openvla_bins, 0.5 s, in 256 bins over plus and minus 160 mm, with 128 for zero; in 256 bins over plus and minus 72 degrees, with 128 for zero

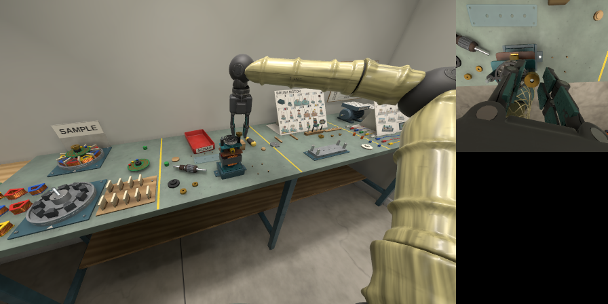R 47 -85 636, 0 84 55, 100 0 0, 34. Base. Head -15 33. Camera 478, 0 -84 -54

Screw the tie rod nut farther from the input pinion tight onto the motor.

128 128 128 128 120 122 77 128 128 128 128 128
